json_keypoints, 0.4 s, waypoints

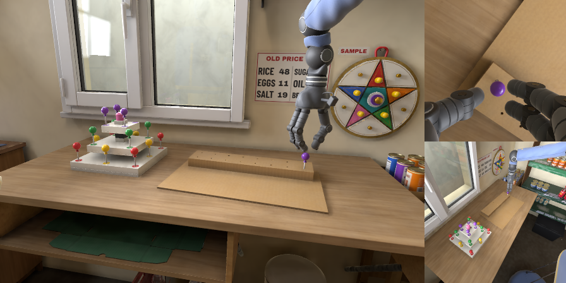R 757 -649 971, -2 1 -100, -48 88 2, 28, tips 0 -26 177, 15 25 178, -15 24 178. Base. Camera -104 -498 1196, 95 17 -26, 19 -98 2
{"arm": {"points": [759.1, -649.8, 1091.3, 768.3, -669.9, 971.0, 745.5, -628.0, 971.7], "thumb": [0.0, -25.9, 176.8], "index": [15.2, 24.7, 178.2], "middle": [-15.2, 24.1, 178.3]}, "base": [0.0, 0.0, 0.000]}

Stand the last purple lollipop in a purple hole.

{"arm": {"points": [759.7, -648.6, 1057.9, 769.3, -669.1, 937.6, 746.5, -627.2, 938.1], "thumb": [0.0, -25.8, 176.9], "index": [15.2, 25.0, 178.6], "middle": [-15.2, 23.7, 178.2]}}
